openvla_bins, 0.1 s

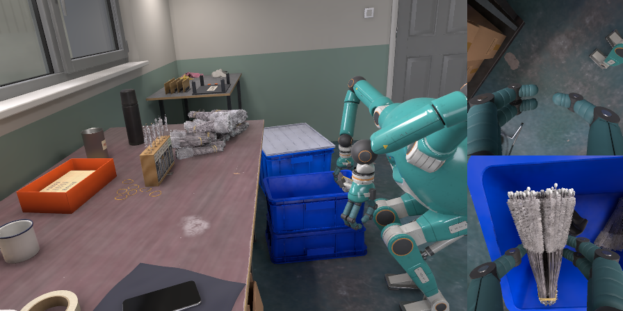R 612 142 1980, 9 94 34, -100 9 -1, 54, tips 0 -36 145, 12 36 147, -12 33 146. L 381 209 1085, 7 93 35, 83 -25 49, 20, tips 0 19 130, 12 -18 131, -12 -18 131. Base. Camera 1273, -8 -93 -35

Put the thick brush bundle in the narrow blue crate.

130 145 134 128 128 128 79 128 128 128 128 128 128 128 128 128 128 128 128 128 128 128 40 128 128 128 128 128 128 128 128 128 128 128 128
